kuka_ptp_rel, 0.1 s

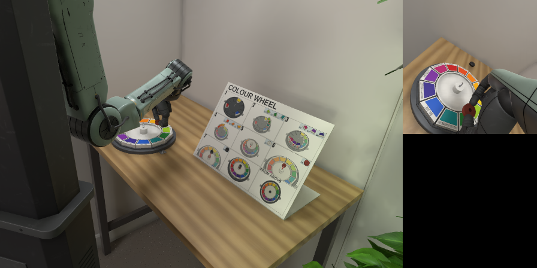R joints 17 1 102 31 -82 -56, 529 -18 100, 0 0 -100, 76 65 0, 11, tips 23 35 129, 24 75 130, 8 54 75, -14 52 68. Torso joints 843. Base. Camera -436 -395 615, 86 19 -47, 25 -97 5

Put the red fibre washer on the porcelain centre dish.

PTP_REL {A1 -3.17, A2 1.04, A3 -1.76, A4 -1.15, A5 2.18, A6 2.38}
GRIP(0.0)
